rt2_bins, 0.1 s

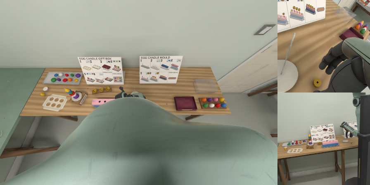R 400 -76 914, 10 2 -99, 7 -100 -1, 50, tips 19 21 149, 30 91 150, 8 91 150, -13 48 80. Base. Camera 90 -15 1714, 43 -10 -90, -23 -97 0

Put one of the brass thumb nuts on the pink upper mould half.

0 125 120 119 128 134 125 143 128 128 128 128 128 128 128 128 128 128 128 128 128 128 128
